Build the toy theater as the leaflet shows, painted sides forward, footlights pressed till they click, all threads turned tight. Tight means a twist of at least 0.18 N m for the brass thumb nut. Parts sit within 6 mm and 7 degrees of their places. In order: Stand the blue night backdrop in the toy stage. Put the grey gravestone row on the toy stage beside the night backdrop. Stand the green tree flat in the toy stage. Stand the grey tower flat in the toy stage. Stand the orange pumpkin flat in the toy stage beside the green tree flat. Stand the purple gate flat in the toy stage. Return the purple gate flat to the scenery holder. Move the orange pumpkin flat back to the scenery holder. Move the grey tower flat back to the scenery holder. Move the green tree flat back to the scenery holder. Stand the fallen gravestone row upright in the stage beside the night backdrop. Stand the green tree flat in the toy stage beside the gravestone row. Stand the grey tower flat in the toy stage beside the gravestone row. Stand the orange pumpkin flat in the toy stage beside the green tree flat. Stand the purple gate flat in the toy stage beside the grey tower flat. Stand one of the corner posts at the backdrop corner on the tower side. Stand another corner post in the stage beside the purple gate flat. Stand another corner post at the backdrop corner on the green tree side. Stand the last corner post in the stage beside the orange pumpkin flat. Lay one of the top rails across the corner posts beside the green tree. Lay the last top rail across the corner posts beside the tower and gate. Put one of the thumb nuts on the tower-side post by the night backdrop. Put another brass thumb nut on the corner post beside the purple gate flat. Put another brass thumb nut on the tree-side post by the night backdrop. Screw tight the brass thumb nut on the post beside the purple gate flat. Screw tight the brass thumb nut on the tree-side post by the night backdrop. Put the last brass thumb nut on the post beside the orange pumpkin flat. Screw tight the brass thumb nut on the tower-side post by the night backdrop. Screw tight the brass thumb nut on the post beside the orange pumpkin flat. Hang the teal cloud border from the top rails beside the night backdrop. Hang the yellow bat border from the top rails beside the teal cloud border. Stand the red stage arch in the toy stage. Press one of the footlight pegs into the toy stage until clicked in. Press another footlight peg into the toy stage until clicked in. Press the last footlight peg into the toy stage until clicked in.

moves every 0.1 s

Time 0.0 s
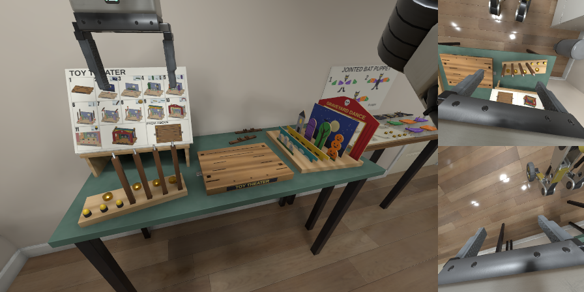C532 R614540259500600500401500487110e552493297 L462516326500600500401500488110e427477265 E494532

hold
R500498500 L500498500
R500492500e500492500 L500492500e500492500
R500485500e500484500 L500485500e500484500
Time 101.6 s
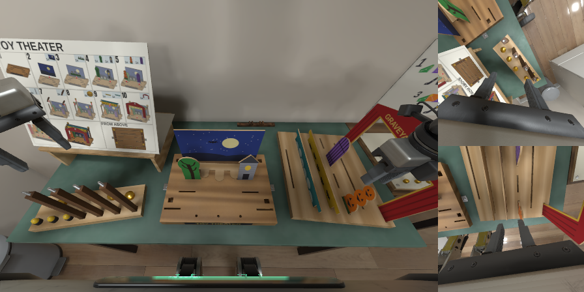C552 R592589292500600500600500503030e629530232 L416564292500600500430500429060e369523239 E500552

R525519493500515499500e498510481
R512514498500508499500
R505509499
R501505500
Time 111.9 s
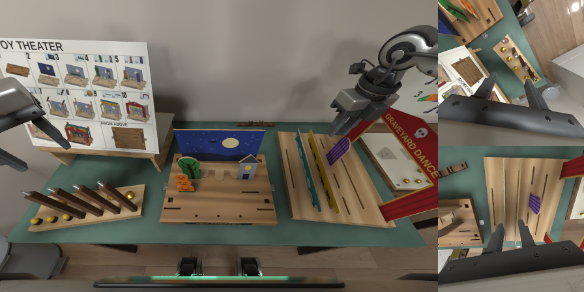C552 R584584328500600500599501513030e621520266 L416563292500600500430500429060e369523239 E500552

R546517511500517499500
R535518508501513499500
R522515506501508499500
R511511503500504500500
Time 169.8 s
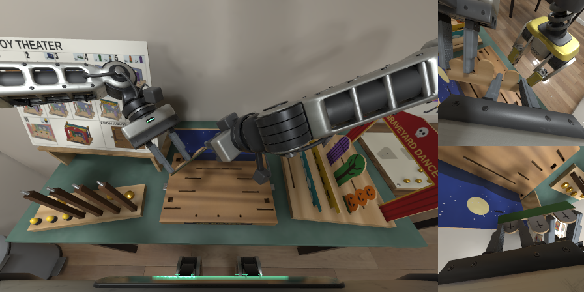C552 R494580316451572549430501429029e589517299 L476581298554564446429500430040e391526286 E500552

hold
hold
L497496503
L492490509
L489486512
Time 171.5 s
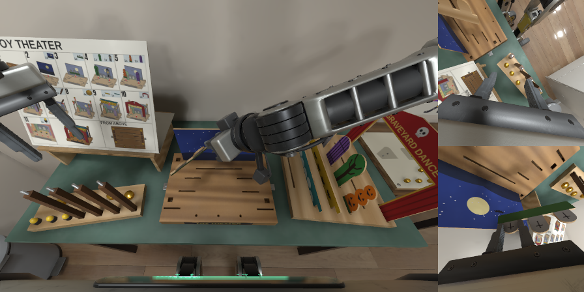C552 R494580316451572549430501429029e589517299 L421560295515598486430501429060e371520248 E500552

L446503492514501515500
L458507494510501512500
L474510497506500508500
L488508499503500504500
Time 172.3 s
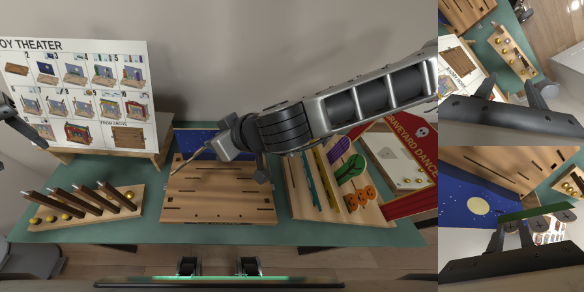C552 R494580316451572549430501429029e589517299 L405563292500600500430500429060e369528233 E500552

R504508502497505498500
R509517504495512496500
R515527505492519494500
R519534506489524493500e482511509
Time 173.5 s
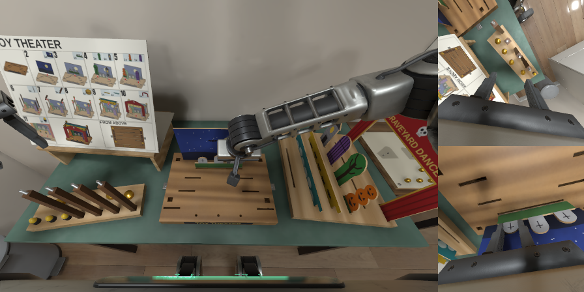C552 R511612321499595531400499499029e578532304 L405563292500600500430500429060e369528234 E500552

hold
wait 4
R500501500
R500503500
R500506500
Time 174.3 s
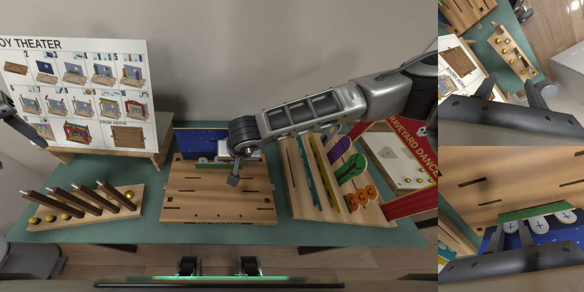C552 R511613321499595531400499500029e578533304 L405563292500600500430500429060e369528233 E500552

R500506501
R500506500
R500506500
R500506500
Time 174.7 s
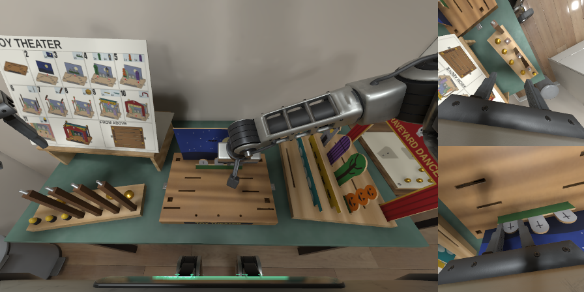C552 R511615322499595531400499500029e578534304 L405563292500600500430500429060e369528233 E500552

R500505500
R500505500
R500505500
R500504500
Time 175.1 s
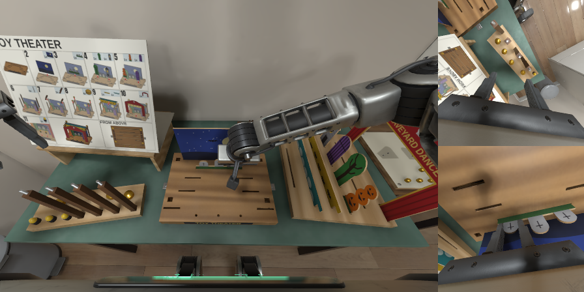C552 R511617322499595531400499500029e578536304 L405563292500600500430500429060e369528233 E500552

hold
hold
R500500500500500500510
hold
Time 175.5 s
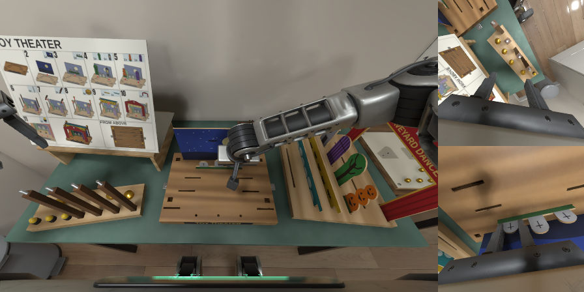C552 R511618322499595531400499500039e578536304 L405563292500600500430500429060e369528233 E500552

hold
hold
R500499500
R500491499
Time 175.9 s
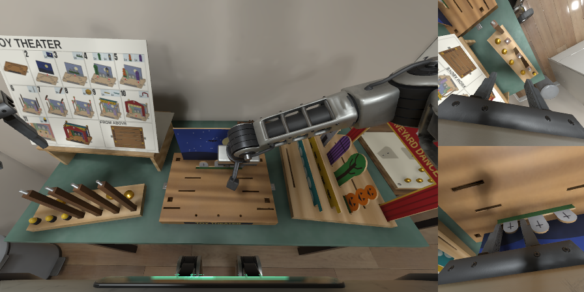C552 R511618322499595531400499500039e578536304 L405563292500600500430500429060e369528233 E500552

R500480500
R500466501
R500455500500500500491
R502449500500502500500
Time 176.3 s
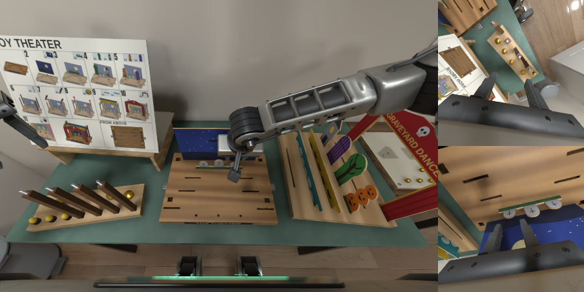C552 R511604322499595531400499500031e580528303 L405563292500600500430500429060e369528233 E500552

R504447500499504500500
R509447499499510500500
R515449498498516500500e510470492
R524454498497523500500
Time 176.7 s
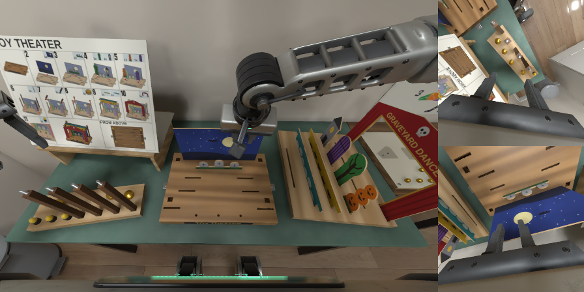C552 R515582321503596529401499514030e584516300 L405563293500600500430500429060e369528233 E500552

R530460497497529500500
R532469496497532500500
R533476496497533501500
R533483495497534502500
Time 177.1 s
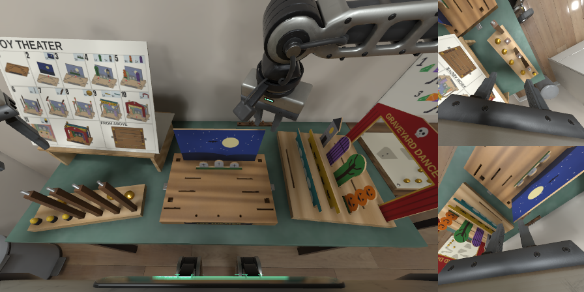C552 R529568320514597521417499556030e592509295 L405564292500600500430500429060e369528233 E500552

R532487495498533502500
R532491496498533502500e519496484
R532494496498533502500
R532497495498533502500
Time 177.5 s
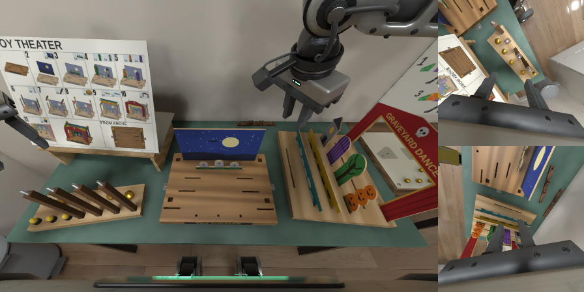C552 R543563318518598510455499589030e601508288 L405563292500600500430500429060e369528233 E500552

R531499495499534503500
R531501496499534503500
R531502496500533503500
R530504496500533503500
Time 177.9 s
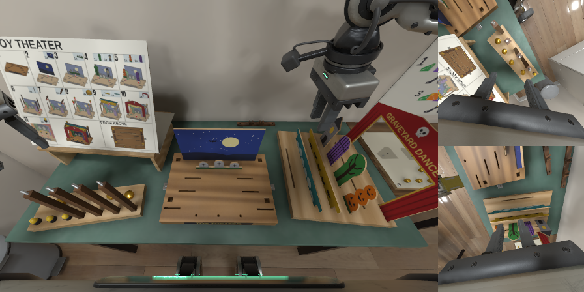C552 R556563316515599500504500600030e611511279 L405563292500600500430500429060e369528233 E500552

R530506496500533502500e519505477
R530507496501533502500
R530508497502533503500
R530511497502533503500
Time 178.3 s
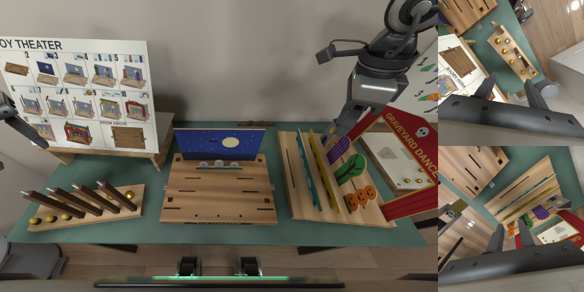C552 R569566314509599495551500586030e619514269 L405563293500600500430500429060e369528233 E500552

R531512497501533502500
R530513497502533502500
R530515497503533501500
R530517497503533501500
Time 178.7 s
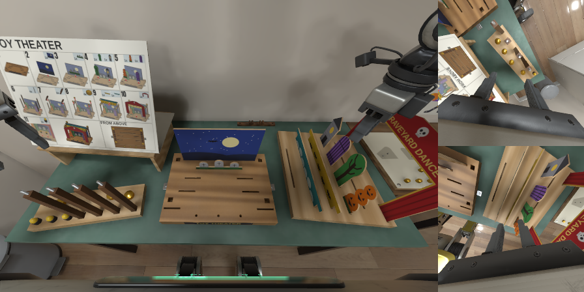C552 R583572313503600495586500551030e625520258 L405563292500600500430500429060e369528233 E500552

R531520498503533501500
R530524499503532501500
R529527498503530500500
R521526498502523500500
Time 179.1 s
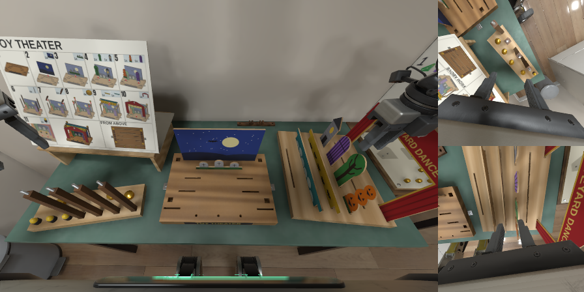C552 R596582312500600499600500505030e628525248 L405563292500600500430500429060e369528233 E500552

R512521499501514500500
R505514500501506499500
R502508500
R501503500500500500500
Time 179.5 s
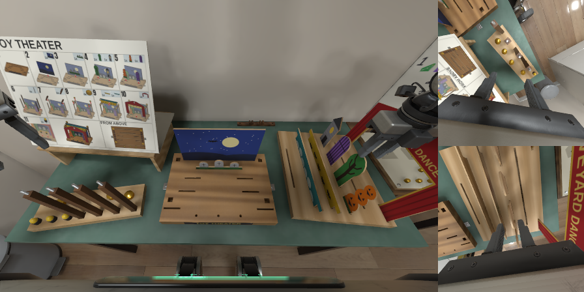C552 R599589312500600500600500492030e628526246 L405563292500600500430500429060e369528233 E500552

R500501500
hold
hold
hold
R500507500
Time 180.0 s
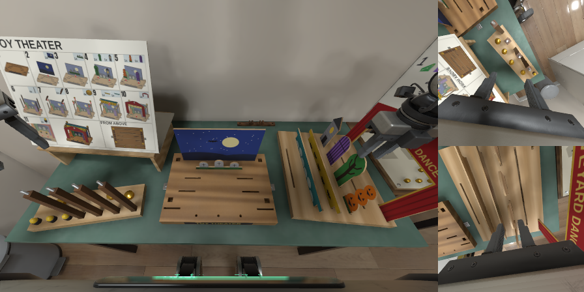C552 R599589312500600500600500492030e628526246 L405563292500600500430500429060e369528233 E500552

R500515500
R500520500
R500521501
R500518500
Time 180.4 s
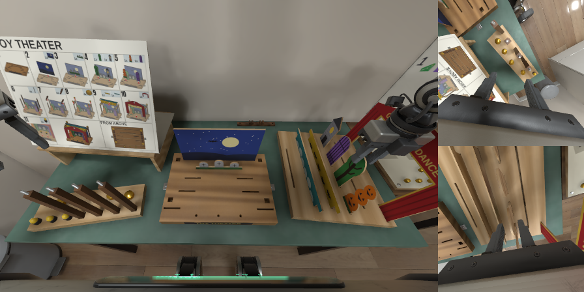C552 R599597312500600500600500492030e628527248 L405563292500600500430500429060e369528233 E500552

R500513500
R500507500
hold
hold
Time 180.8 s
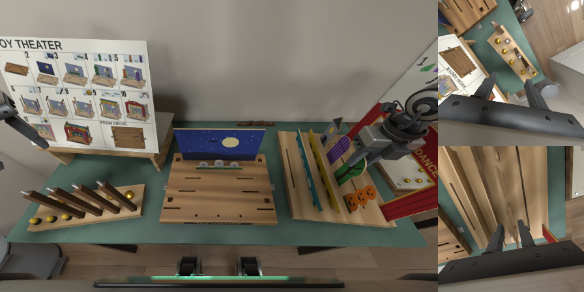C552 R599601312500600500600500492030e628528248 L405563292500600500430500429060e369528233 E500552

R500500500500500500470
hold
hold
hold
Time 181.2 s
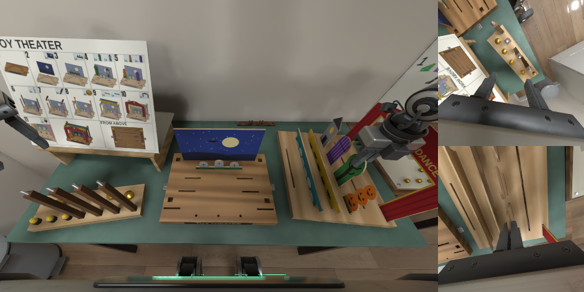C552 R599601312500600500600500492003e628528248 L405563292500600500430500429060e369528233 E500552

hold
hold
R500491500
R499480500
R498472500500499500500
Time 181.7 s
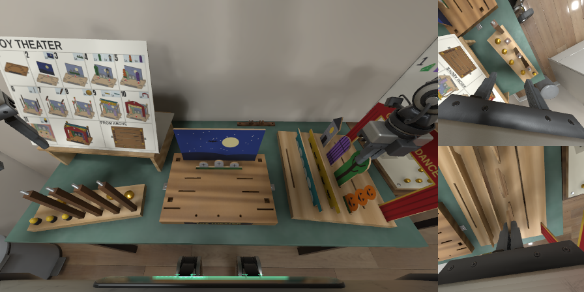C552 R599595312500600500600500492003e628527247 L405563292500600500430500429060e369528233 E500552

R493468500500497500500
R480469500500492500500e499491507 Le500501500
R464474500500486500500
R453480501500482500500
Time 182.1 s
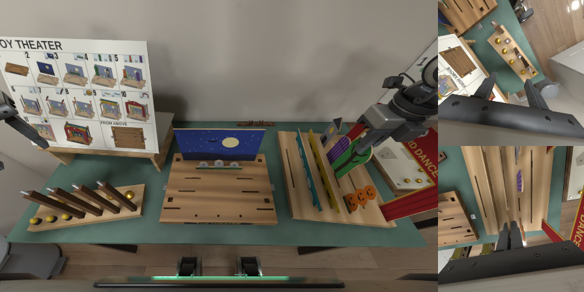C552 R588583312500600500600500507003e627524250 L405563293500600500430500429060e369528233 E500552

R447487500499480500500
R444491500499479500500
R444494500500478501500e482486539
R444496500500478501500
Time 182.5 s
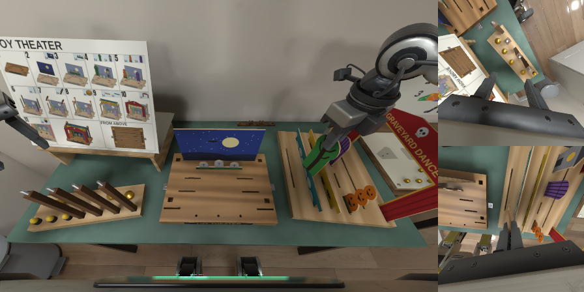C552 R564579312501600500592500538003e621519265 L405563292500600500430500429060e369528233 E500552

R444497501500479501500
R443499501500479501500
R444500500500478500500
R444501500500478500500e462492539
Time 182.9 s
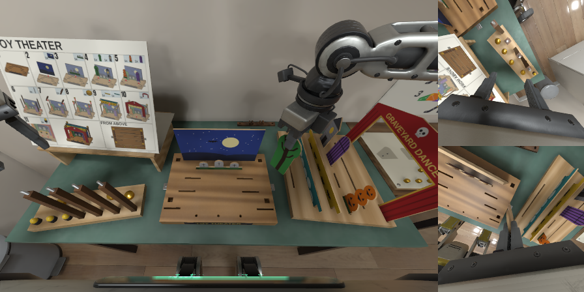C552 R539579312501600500575500566003e608516284 L405563292500600500430500429060e369528233 E500552

R444502500500478501500e457493536
R444503500500478501500
R444504501500479501500
R444505501501479500500
